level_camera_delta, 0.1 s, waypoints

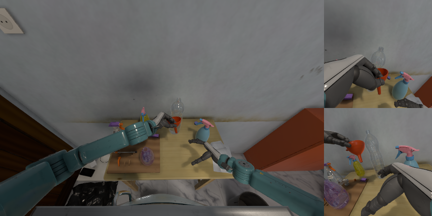R 164 586 238, -84 53 6, 7 0 100, 96, tips 15 -12 123, 24 106 124, 6 106 126. L 62 452 323, 80 60 6, 10 -4 -99, 0, tips 16 -39 124, 20 -52 125, 4 -53 125. Base. Head 0 46. Camera 743, 0 72 70, 100 0 0

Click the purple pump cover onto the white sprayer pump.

R499501500501501500500t500500500i500500500m500500500 L535617502459467484500t501487495i500508497m501506498 B500500500 E499498
